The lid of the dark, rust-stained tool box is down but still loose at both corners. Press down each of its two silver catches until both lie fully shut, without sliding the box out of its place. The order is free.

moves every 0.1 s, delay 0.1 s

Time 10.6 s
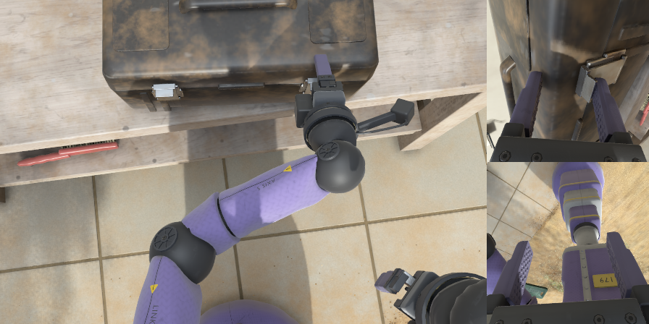C580 R545645240500600500580500440068e562610189 L529695318497557582502582443045e483681253

L499500497499500500523
L500495491
L500487481
L501479472
L501472468499500500500
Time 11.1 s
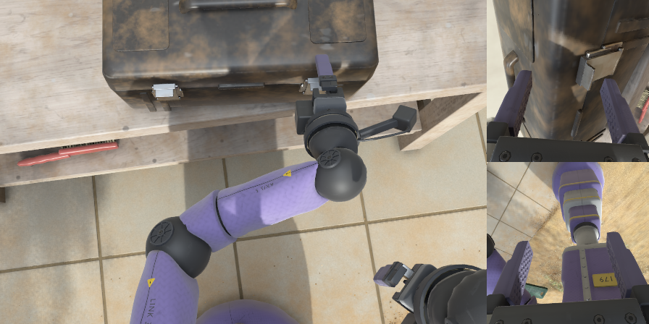C580 R544645241500600499580500440068e563610188 L529691313497558582502582442068e481681253

L501468468e503490505
L501470475
L501476482
L501487490
L500496496
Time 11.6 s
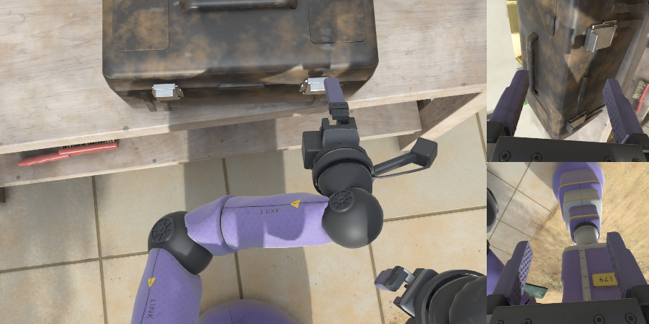C580 R544645240500600500580500440068e563610188 L530676300497558581503581442068e483677255

L500499498
hold
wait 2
L501499497
hold
hold
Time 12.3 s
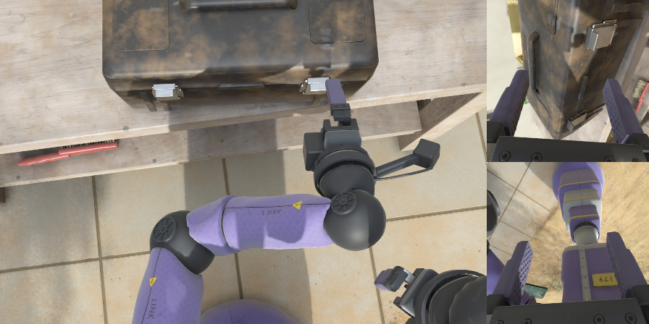C580 R545645240500600500580500440068e563610188 L530676300497558581503581442068e483677255

hold
hold
hold
hold
hold
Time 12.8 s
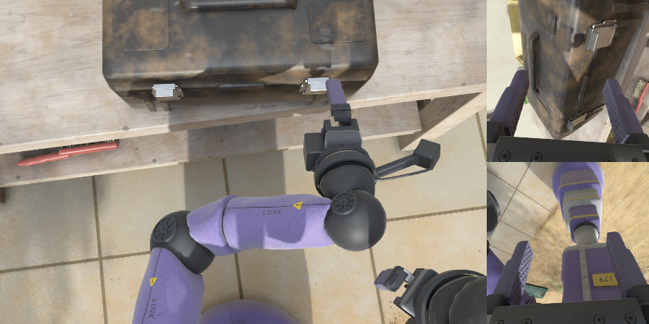C580 R544645240500600500580500440068e563610188 L530676300497558581503581442068e483677255

hold
hold
hold
hold
hold
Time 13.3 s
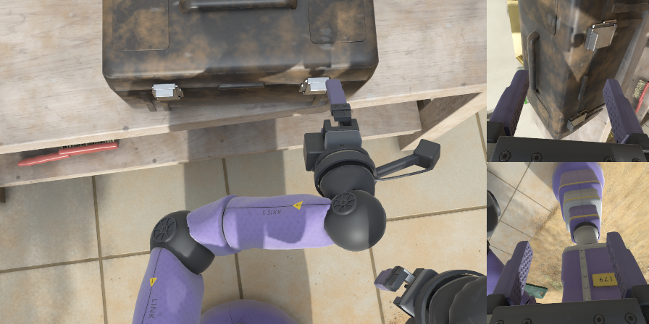C580 R544645240500600500580500440068e563610188 L530676300497558581503581442068e483677255

done
